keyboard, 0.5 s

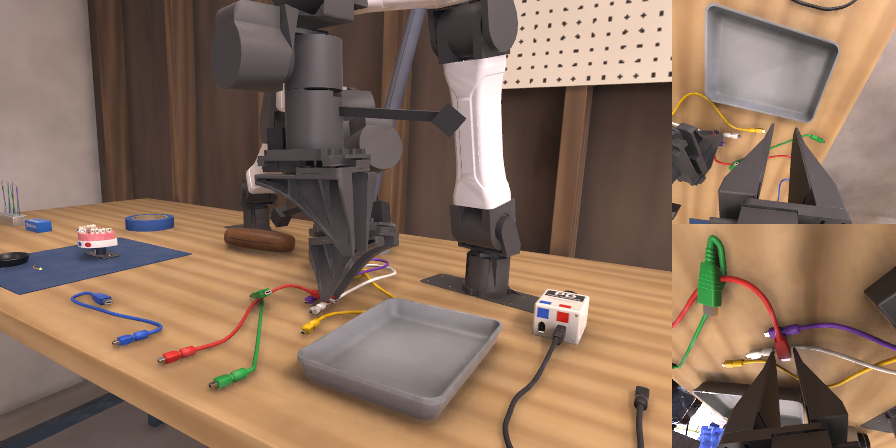R -6 206 615, 8 96 -27, 49 20 85, 23. L 20 100 451, 3 100 -3, -50 -1 -86, 24. Camera 226, 0 18 98, 100 -2 0

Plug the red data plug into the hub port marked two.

R> f1 x18
